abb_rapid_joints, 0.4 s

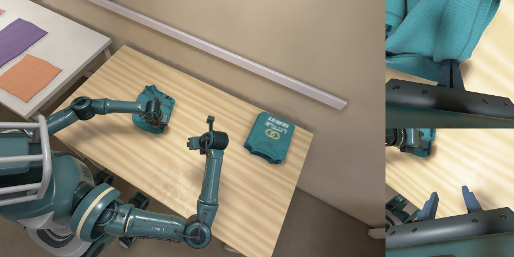R joints 78 73 -54 94 -71 98 -12, 448 -359 1003, 14 42 -90, 63 -73 -24, 50. L joints 81 -13 -85 52 -109 89 82, 523 -111 822, 14 4 -99, 31 -95 1, 3. Torso joints 299. Base. Camera 109 -500 1844, 42 20 -89, 48 -88 3
T_ROB_R: MoveAbsJ [78.2,72.9,-53.8,94.4,-71.3,97.6,-12.2], vmax, fine, tool0;
T_ROB_R: g_MoveTo 50.4;
T_ROB_L: MoveAbsJ [81.2,-12.6,-84.7,51.7,-109.2,88.7,81.7], vmax, fine, tool0;
T_ROB_L: g_MoveTo 2.9;
Set_torso [298.8];
Set_base [0.0,0.0,0.0];

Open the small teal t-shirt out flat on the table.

T_ROB_R: MoveAbsJ [78.2,72.9,-53.8,94.5,-71.3,97.6,-12.1], vmax, fine, tool0;
T_ROB_L: MoveAbsJ [81.7,-11.8,-84.4,53.4,-108.8,89.5,82.4], vmax, fine, tool0;
T_ROB_L: g_MoveTo 5.7;
Set_base [-0.2,0.0,0.0];
